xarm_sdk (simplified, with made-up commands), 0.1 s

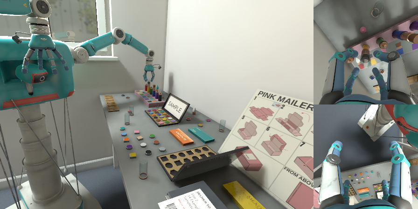R 288 26 307, 0 0 -100, 0 100 0, 126, tips 0 -73 123, 72 0 123, 0 72 123, -72 0 123. L 127 824 145, 0 1 -100, 99 -16 0, 51, tips 0 32 123, 32 0 123, 0 -32 123, -32 0 123. Base. Camera 1032 -212 402, -58 74 -33, 78 63 4
right.set_servo_cartesian([288.3, 26.1, 306.6, -180.0, -0.1, -180.0])
right.set_gripper_position(850)
right.move_thumb(0.0, -72.6, 123.2)
right.move_index(72.4, 0.0, 123.3)
right.move_middle(0.0, 72.4, 123.3)
right.move_ring(-72.4, 0.0, 123.3)
left.set_servo_cartesian([127.4, 824.4, 145.1, -179.8, -0.7, 80.6])
left.set_gripper_position(344)
left.move_thumb(0.0, 32.2, 123.2)
left.move_index(32.2, 0.0, 123.0)
left.move_middle(0.0, -32.1, 123.1)
left.move_ring(-32.3, 0.0, 122.9)
base.move(0.0, 0.0, 0.0)

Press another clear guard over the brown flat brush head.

right.set_servo_cartesian([288.1, 25.8, 306.6, -180.0, -0.1, -180.0])
left.set_servo_cartesian([138.6, 804.1, 179.0, -179.8, -0.7, 78.1])
left.set_gripper_position(347)
left.move_thumb(0.0, 32.1, 123.6)
left.move_index(32.2, 0.0, 123.1)
left.move_middle(0.0, -32.1, 123.0)
left.move_ring(-32.5, 0.0, 122.8)
base.move(0.1, 0.0, 0.0)
